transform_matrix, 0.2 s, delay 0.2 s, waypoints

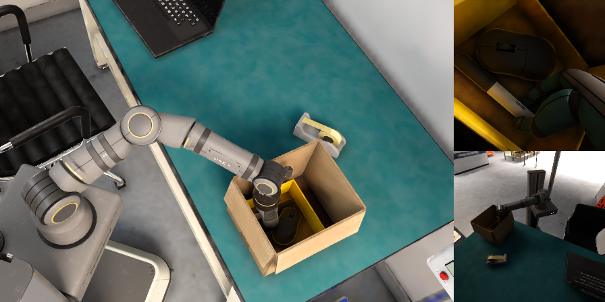R 242 -471 30, 30 32 -90, -67 -60 -44, 12, tips 13 27 105, 17 51 105, 3 52 105. Camera -251 -437 1238, 47 8 -88, 30 -95 7
matrix: 0.678 -0.673 0.296 0.242 -0.734 -0.597 0.324 -0.471 -0.041 -0.436 -0.899 0.030; gripper: 0.012; thumb: 0.013 0.027 0.105; index: 0.017 0.051 0.105; middle: 0.003 0.052 0.105

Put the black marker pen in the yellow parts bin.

matrix: 0.678 -0.673 0.296 0.242 -0.734 -0.597 0.324 -0.470 -0.041 -0.436 -0.899 0.031; gripper: 0.000; thumb: 0.013 0.027 0.104; index: 0.017 0.050 0.105; middle: 0.003 0.051 0.105
